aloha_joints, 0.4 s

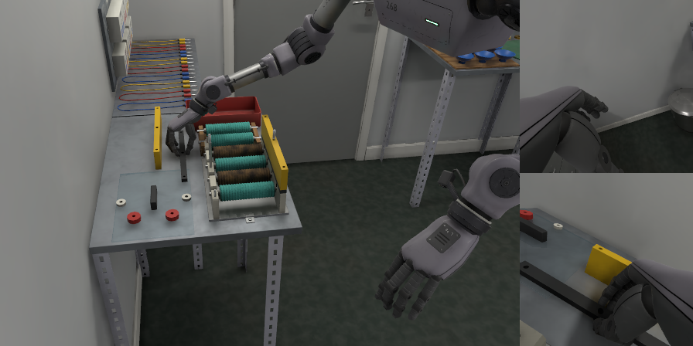R joints 0 31 66 54 -31 -7, 449 -503 9, 11 23 -97, 97 -25 5, 16, tips 16 30 124, 22 61 125, 5 61 125, -12 59 122, -31 60 109. L joints -39 62 132 17 -50 51, 355 387 235, 0 0 -100, -100 0 0, 96, tips 15 12 123, 26 -105 124, 5 -106 125, -16 -106 122, -40 -102 103. Torso joints 668. Base. Camera 840 729 836, -39 -71 -58, -88 47 2
[-0.673, 1.088, 2.312, 0.291, -0.881, 0.886, 1.00, 0.015, 0.012, 0.123, 0.026, -0.105, 0.124, 0.005, -0.106, 0.125, -0.016, -0.106, 0.122, -0.040, -0.102, 0.103, 0.007, 0.546, 1.157, 0.938, -0.543, -0.127, 0.17, 0.016, 0.030, 0.124, 0.022, 0.061, 0.125, 0.005, 0.061, 0.125, -0.012, 0.059, 0.122, -0.031, 0.060, 0.109, 0.668, 0.000, 0.000, 0.000]

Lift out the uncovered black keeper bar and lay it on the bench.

[-0.673, 1.088, 2.312, 0.291, -0.881, 0.886, 1.00, 0.015, 0.012, 0.123, 0.026, -0.105, 0.124, 0.005, -0.106, 0.125, -0.016, -0.106, 0.122, -0.040, -0.102, 0.103, 0.007, 0.546, 1.157, 0.939, -0.544, -0.128, 0.38, 0.016, 0.020, 0.124, 0.023, 0.073, 0.125, 0.005, 0.073, 0.125, -0.013, 0.073, 0.122, -0.033, 0.073, 0.110, 0.668, 0.000, 0.000, 0.000]
